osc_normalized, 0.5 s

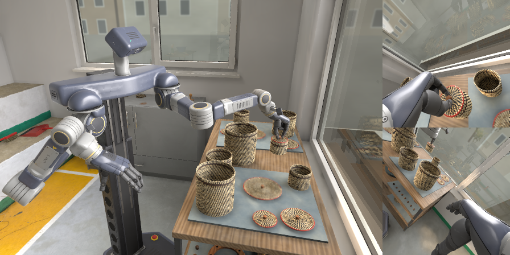R 362 -281 261, 2 3 -100, 71 70 3, 96, tips 15 -12 123, 21 106 124, 4 106 125, -13 107 122, -28 104 102. L 562 487 221, 1 3 -100, -50 -86 -4, 1, tips 15 -36 124, 16 -59 126, 6 -45 63, -10 -43 55, -22 -42 50. Base. Camera 983 -658 752, -60 70 -39, 76 65 -1

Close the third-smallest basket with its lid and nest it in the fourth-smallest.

[-0.004, 0.006, 0.002, 0.000, 0.000, 0.000, -1.00, 0.000, 0.000, 0.000, 0.000, 0.000, 0.000, 0.000, 0.000, 0.000, 0.000, 0.000, 0.000, 0.000, 0.000, 0.000, -0.004, 0.006, -0.001, 0.000, 0.000, 0.000, 0.99, 0.000, 0.000, 0.000, 0.000, 0.000, 0.000, 0.000, 0.000, 0.000, 0.000, 0.000, 0.000, 0.000, 0.000, 0.000, 0.117, -0.311, -0.078]
